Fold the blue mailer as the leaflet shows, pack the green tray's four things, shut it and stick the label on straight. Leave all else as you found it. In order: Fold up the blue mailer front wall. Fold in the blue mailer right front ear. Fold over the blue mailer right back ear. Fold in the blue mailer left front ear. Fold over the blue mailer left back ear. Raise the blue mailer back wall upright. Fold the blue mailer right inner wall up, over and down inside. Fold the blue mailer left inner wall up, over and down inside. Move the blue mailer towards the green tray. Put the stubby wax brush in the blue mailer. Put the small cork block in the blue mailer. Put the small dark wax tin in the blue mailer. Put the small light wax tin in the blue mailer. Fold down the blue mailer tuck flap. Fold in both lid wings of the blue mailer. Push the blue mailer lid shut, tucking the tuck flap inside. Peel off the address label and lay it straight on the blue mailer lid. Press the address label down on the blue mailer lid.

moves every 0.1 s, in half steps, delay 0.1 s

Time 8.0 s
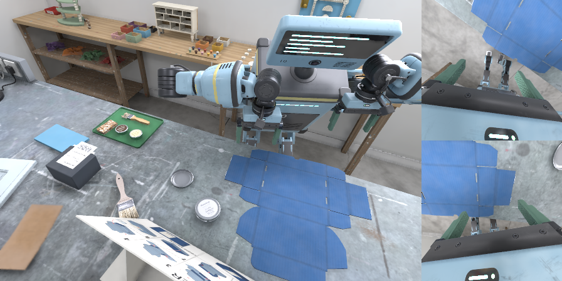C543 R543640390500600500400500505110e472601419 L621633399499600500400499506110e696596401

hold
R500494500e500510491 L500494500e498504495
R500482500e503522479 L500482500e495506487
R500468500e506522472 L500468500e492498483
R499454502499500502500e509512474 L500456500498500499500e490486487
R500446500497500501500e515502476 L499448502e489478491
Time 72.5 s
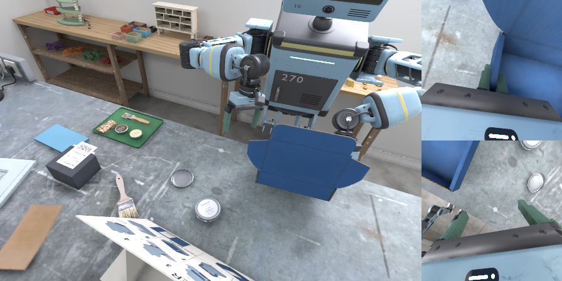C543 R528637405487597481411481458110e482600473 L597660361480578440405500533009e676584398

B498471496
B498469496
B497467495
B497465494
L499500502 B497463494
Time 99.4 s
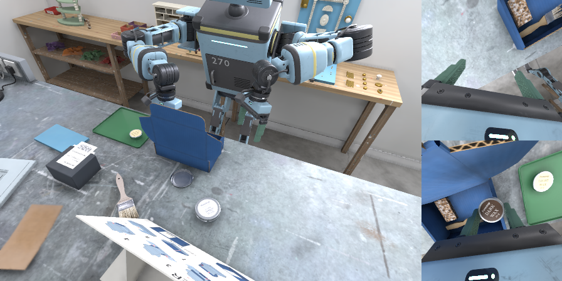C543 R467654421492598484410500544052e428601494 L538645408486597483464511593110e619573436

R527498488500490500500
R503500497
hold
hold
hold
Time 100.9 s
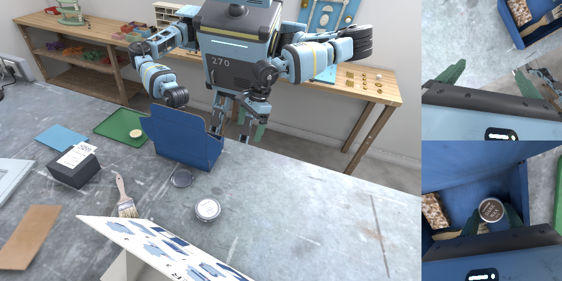C543 R470675420493598484408500540052e430611492 L538645408486597482464511593110e619573436

R500500500500500500510
R500500500500500500507
hold
R500500500
R500480500
R501444503
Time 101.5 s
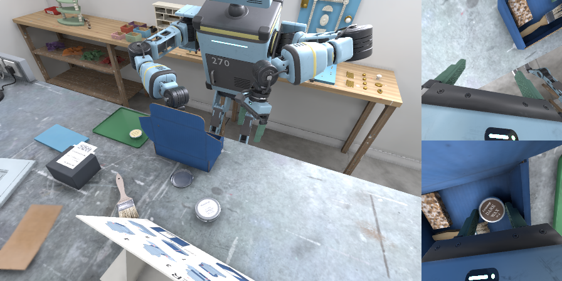C543 R470675420493598484408500540059e430611492 L538645408486597483464511593110e619573436

R501418503
R499412506
R478424514500500500506e480458515
R442450527e456470535
R411474537501500498506e440486552
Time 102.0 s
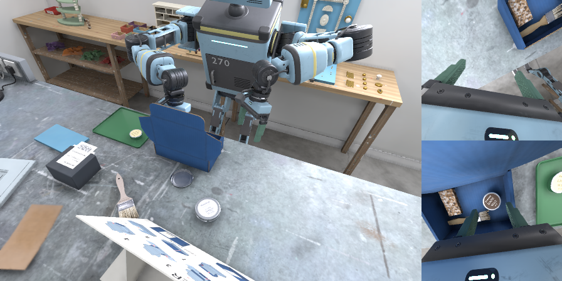C543 R469656422493598483408500540065e427602494 L538645408486597483464511593110e619573436

R395488543e435496563
R392496546e437500568
R396512548e443508569
R398522547502500501504e450512568
R404524545
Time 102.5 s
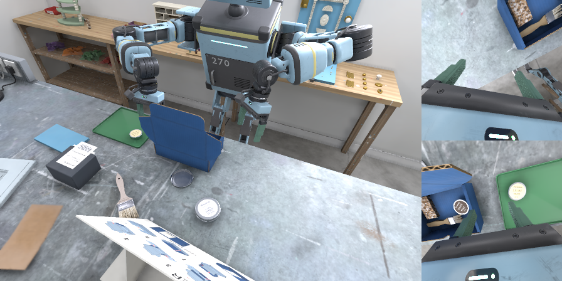C543 R440654434493598484408500540075e408602515 L538645408486597483464511593110e619573436

R426522535
R461512518
R489504504
R498500499
hold
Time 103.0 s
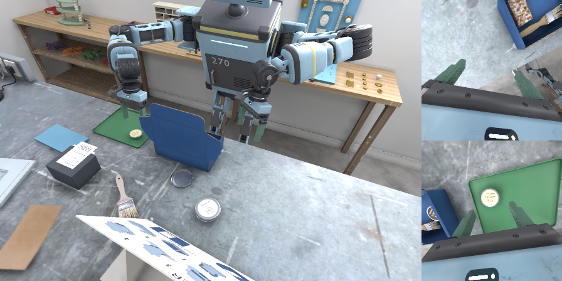C543 R427658440493599484408500540075e404604522 L538645408486597483464511593110e619573436

hold
hold
R500526491500500500496
R497554483500500500494
R494564484
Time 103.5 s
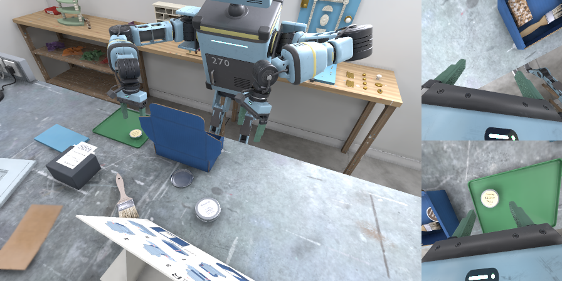C543 R426661439493599484408500540069e405606520 L538645409486597482464511593110e619573436

R494554489
R498548495e502516495
R501540498e502510496
R500524500
hold
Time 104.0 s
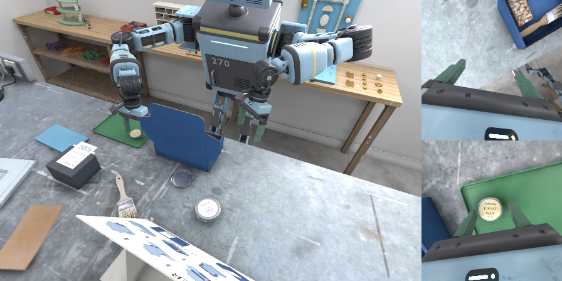C543 R426674437493599485408500540069e406611519 L538645409486597483464511593110e619574436

hold
R500500500500500500479
hold
hold
hold
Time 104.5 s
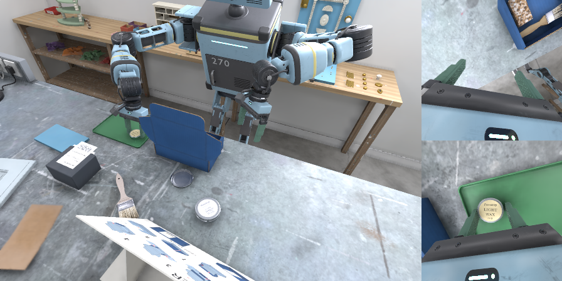C543 R426675436493599484408500540052e406611519 L538645408486597482464511593110e619574436

R500498500500500500493
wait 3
R505466498
R515434491
R544428476
R575440459
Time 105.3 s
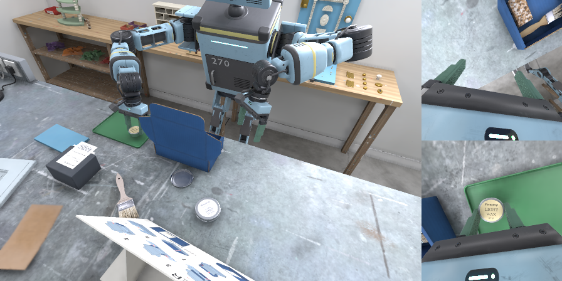C543 R428666435493599484408500540052e407607516 L538645408486597482464511593110e619574436

R591450448e547472433
R597456444e557472431
R599470445e564482430
R604480443e573490429
R604494443e581498431
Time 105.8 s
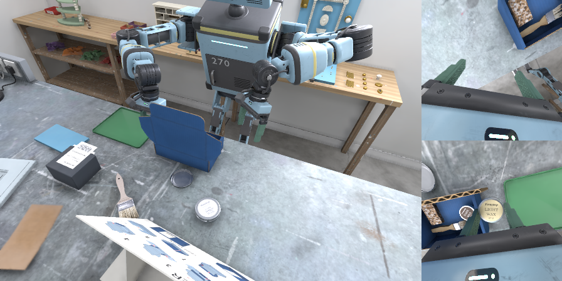C543 R453655422493599485408500540052e423602497 L538645408486597482464511593110e619574436

R604494439497500501500e587498436
R602500442e594500441
R593504449e593502449
R558498467
R524502486
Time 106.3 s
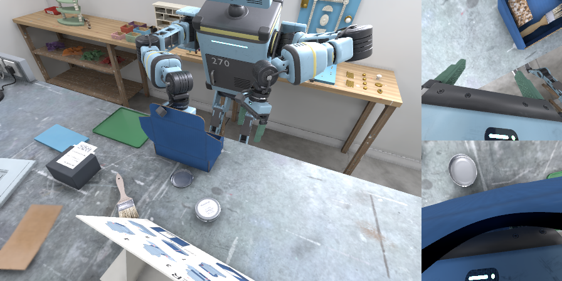C543 R479654407493598484408500540052e446601483 L538645408486597482464511593110e619573436

R503500497
hold
hold
hold
R499530502
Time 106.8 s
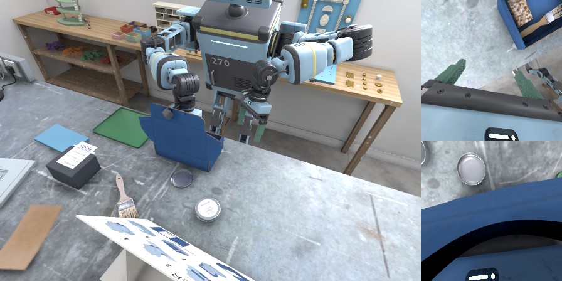C543 R481654407493598484408500540052e447601483 L538645408486597483464511593110e619573436

R498562504
R499582502
R498578499
R500562500
R500540500e502514501
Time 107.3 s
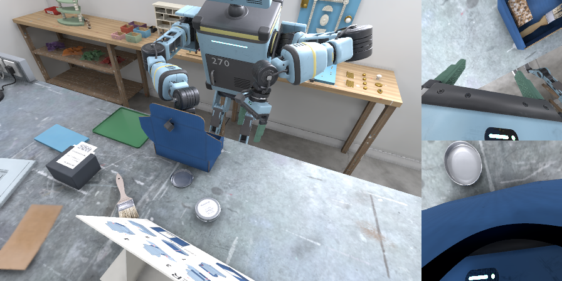C543 R480671407493598484408500540052e447612483 L538645408486597483464511593110e619574436

R500520500
R500506500
R500502500
hold
hold
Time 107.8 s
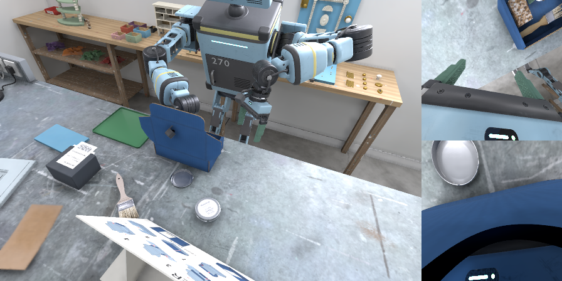C543 R481675407493598484408500540052e447612483 L538645408486597482464511593110e619573436

R500500500500500500510 L494488493502506501492
R500492500500500500507 L488478484502514501484
R501458503 L485474480502518501500
R502420505 L484474482502518501491
R499402508 L486472483504518502500
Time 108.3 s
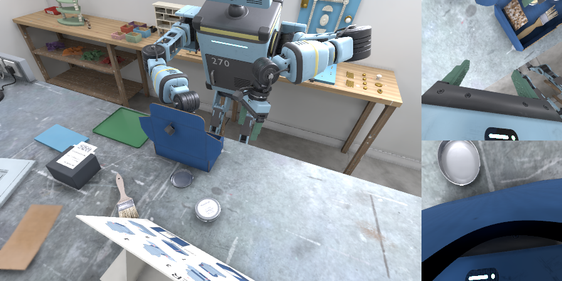C543 R481667407493598484408500540059e446608484 L535640405483598486475510596085e617574436

R490406517503500499495 L486472483504518502492
R460426537509500489500e448462528 L486474483502516501500
R428446560517500477495e419478545 L486474483502516501492
R406456574519500471500e406494559 L484474482504518502500
R399458580520500470495e410500565 L484472482504518502492
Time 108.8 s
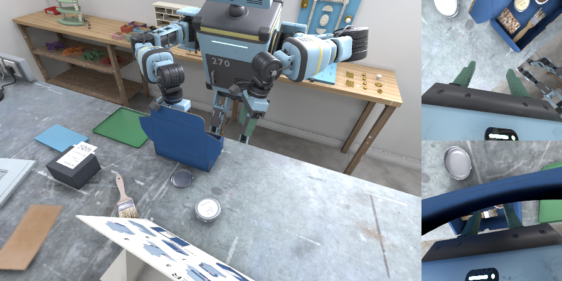C543 R467648419506600493409508540049e430600492 L531633400480598492491507599069e613574435

R399460580522500470500e423502566 L485474480501516503500
R403462575522500470496e437502559 L486476483501516503491
R418460562522504466500 L484480482502518501500
R438462542523514462500 L482486481504518502496
R467464511528530451500 L478486481504518502500
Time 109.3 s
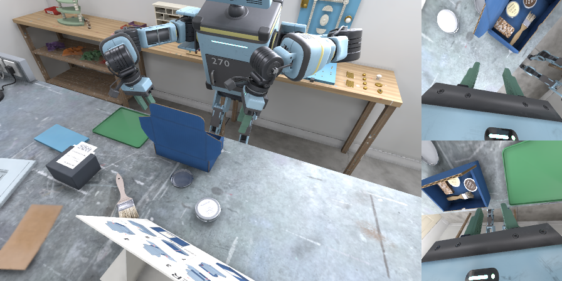C543 R446638435532594510414525545040e416601505 L527627395478597496505505600048e609574433

R493468486532546442500 L480492480502518501497
R511468465535556437500 L476496481502518501500e463502495
R518464455535558437500 L476498481501516503496
R519464452535556437500 L473502482501516503500
R516466448535558437500 L472508483504518502497
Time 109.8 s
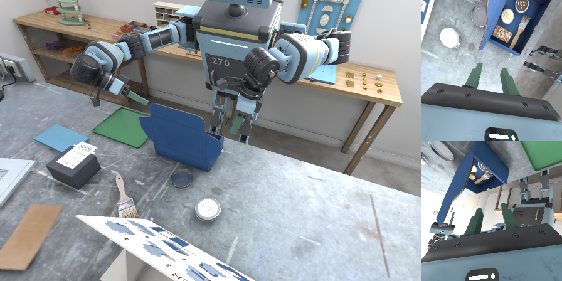C543 R446627428584554505470538588040e422607499 L520626390476597503523503597041e598576431

R513464447535558437500 L471506481504518502500
R508464447535558437500 L471506481502518501497
R506466446532554438500e478582540 L471506483502518501500
R502468451530550443500e486590542 L474506484502516501500
R499480469519534462500 L485506489502510501500
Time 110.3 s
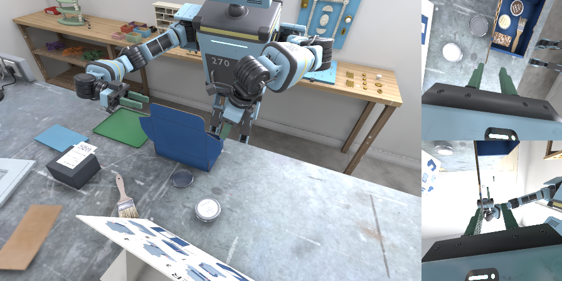C543 R449619414594505467533506594040e418625506 L513628385476597509539500592035e584581430

R499488487507516484500 L493500495
hold
hold
hold
hold
hold
